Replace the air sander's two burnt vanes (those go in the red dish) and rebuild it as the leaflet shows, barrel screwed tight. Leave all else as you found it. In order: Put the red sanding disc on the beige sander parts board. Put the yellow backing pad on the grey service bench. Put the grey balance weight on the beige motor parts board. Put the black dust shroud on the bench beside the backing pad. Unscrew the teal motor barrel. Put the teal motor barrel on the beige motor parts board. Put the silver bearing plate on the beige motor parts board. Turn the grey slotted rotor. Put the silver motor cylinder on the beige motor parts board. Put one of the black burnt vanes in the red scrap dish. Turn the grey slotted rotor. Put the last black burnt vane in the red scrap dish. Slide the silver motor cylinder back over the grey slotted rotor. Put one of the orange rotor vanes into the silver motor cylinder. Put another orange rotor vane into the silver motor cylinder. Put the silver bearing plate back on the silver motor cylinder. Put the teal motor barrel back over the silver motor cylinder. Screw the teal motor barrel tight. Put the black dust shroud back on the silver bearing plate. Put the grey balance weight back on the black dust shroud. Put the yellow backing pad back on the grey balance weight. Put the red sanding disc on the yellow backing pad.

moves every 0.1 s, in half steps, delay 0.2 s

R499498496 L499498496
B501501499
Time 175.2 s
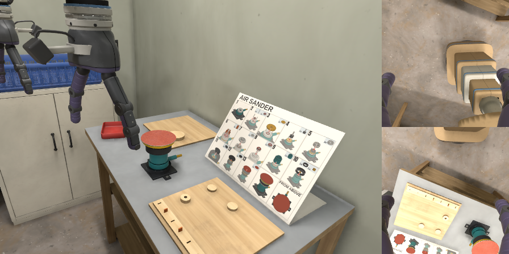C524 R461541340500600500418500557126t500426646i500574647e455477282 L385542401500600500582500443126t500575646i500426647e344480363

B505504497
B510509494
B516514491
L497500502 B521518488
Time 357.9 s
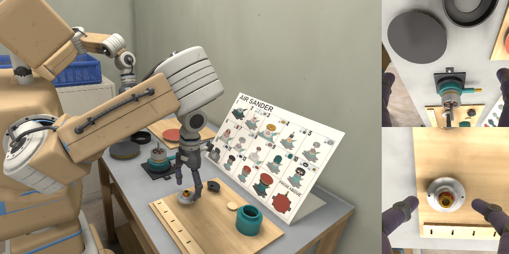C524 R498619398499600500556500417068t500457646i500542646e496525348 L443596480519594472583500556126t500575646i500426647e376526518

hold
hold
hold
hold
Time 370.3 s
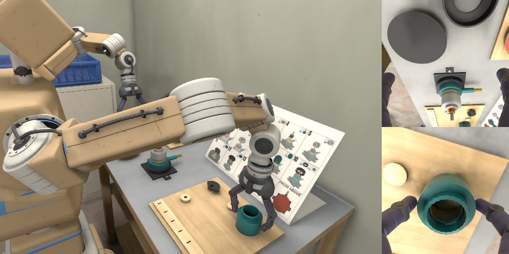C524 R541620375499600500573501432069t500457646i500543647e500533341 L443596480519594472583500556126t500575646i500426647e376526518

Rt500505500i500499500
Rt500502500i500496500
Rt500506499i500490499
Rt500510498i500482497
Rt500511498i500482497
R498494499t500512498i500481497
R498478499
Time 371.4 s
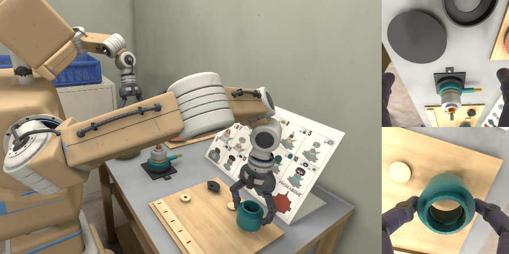C524 R540612376500600501576500435062t500461646i500540646e498529341 L443596480519594472583500556126t500575646i500426647e376526518

R443426553500472500500
R433440562499472502500e471456539
R431452567499470502500e468458544
R427460570499470502500
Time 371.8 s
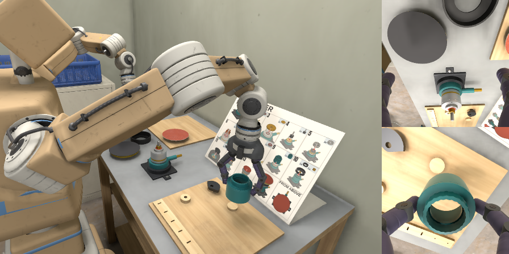C524 R530597386500600501587500452062t500461646i500540646e492518345 L443596480519594472583500555126t500575646i500426647e376526518

R425468569500472500500
R424474571502472501500
R424476571502472501500
R423480573500470500500
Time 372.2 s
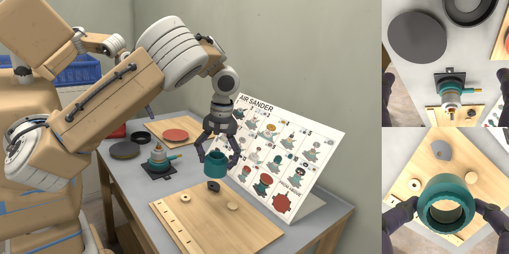C524 R514590401500600500596500472062t500461646i500540646e486512353 L443596480519594472583500555126t500575646i500426647e376526518

R423484573499470502500
R423488573501472503500
R424490571502472501500
R423494570502472501500
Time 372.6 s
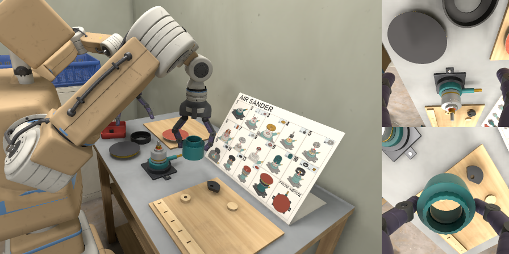C524 R497587417500600499600500494062t500461646i500540646e480509364 L443597480519594472583500555126t500575646i500426647e376526518

R424498571502472501500
R423502573502470501500
R427506570502472501500
R439512556502476501500
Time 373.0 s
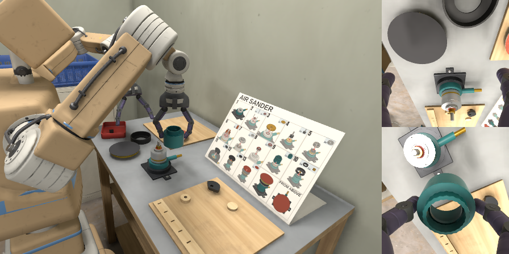C524 R481587433500600500599500515062t500461646i500540646e471509377 L443597480519594472583500555126t500575646i500426647e376526518

R454520539502482501500
R476534519502490501500
R493548505
R500544496
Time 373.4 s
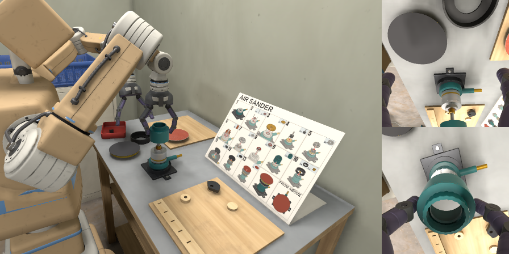C524 R471592443500600500596500528062t500461646i500540646e466512386 L442597480519594472583500556126t500575646i500426647e376526518

R500532496
R497514496
hold
hold
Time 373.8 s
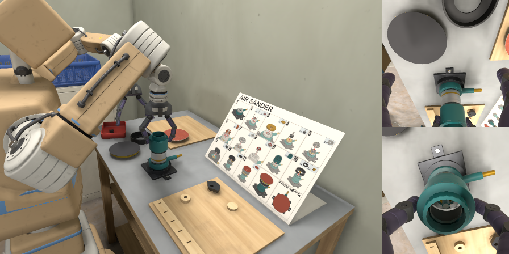C524 R471600443499600500596501528062t500461646i500540646e469516387 L443597480519594472583500556126t500575646i500426647e376526518

R502498496
hold
R501498494498500499500
R501496494496500498500
R501498494
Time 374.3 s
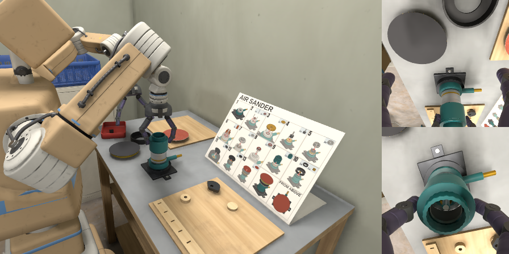C524 R471600443499600500596501528062t500461646i500540646e469516387 L443597480519594472583500556126t500575646i500426647e376526518

hold
R499504497
R499508497
R497508496
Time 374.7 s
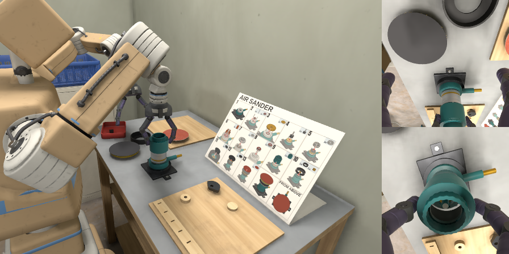C524 R471600442500600499596500529062t500461646i500540646e469516387 L443597480519594472583500556126t500575646i500426647e376526518

R497508496
R499508497
hold
hold
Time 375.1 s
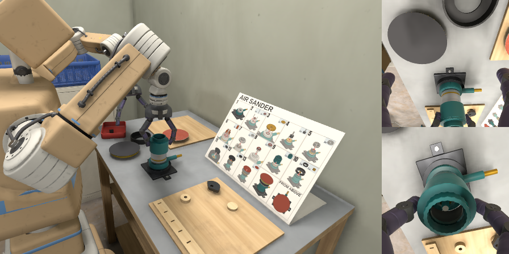C524 R471602442500600499596500528061t500462646i500540646e470517388 L443597480519594472583500556126t500575646i500426647e376526518

R497496496
R497490496
R497486496
R499484497
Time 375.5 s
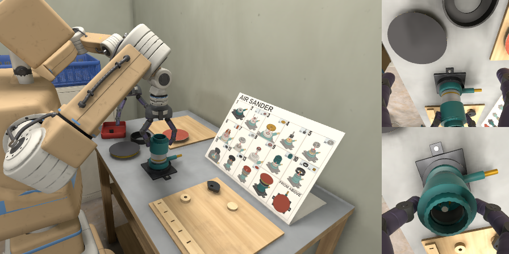C524 R471602442500600498596501528061t500462646i500540646e469517388 L443597480519594472583500556126t500575646i500426647e376526518

hold
hold
hold
hold
